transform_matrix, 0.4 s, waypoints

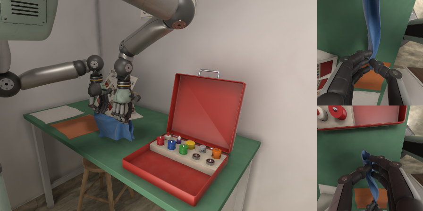R 400 -89 141, -1 0 -100, -100 0 1, 1, tips 0 -7 143, 23 6 145, 0 11 147, -23 7 145. L 396 92 142, 1 0 -100, -100 1 -1, 0, tips 0 7 143, 23 -4 145, 0 -10 147, -23 -5 145. Base. Camera -170 -696 481, 76 56 -31, 60 -80 2
right matrix: 0.003 -1.000 -0.005 0.400 -1.000 -0.003 -0.004 -0.089 0.004 0.005 -1.000 0.141; gripper: 0.001; thumb: 0.000 -0.007 0.143; index: 0.023 0.006 0.145; middle: 0.000 0.011 0.147; ring: -0.023 0.007 0.145
left matrix: -0.007 -1.000 0.006 0.396 -1.000 0.007 0.004 0.092 -0.005 -0.006 -1.000 0.142; gripper: 0.000; thumb: 0.000 0.007 0.143; index: 0.023 -0.004 0.145; middle: 0.000 -0.010 0.147; ring: -0.023 -0.005 0.145
base: 0.000 0.000 0.000

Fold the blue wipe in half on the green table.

right matrix: 0.004 -1.000 -0.005 0.362 -1.000 -0.004 -0.005 -0.090 0.005 0.005 -1.000 0.127; gripper: 0.000; thumb: 0.000 -0.003 0.141; index: 0.023 0.006 0.146; middle: 0.000 0.005 0.145
left matrix: -0.007 -1.000 0.005 0.357 -1.000 0.007 0.004 0.093 -0.004 -0.005 -1.000 0.129; thumb: 0.000 0.003 0.142; middle: 0.000 -0.004 0.145
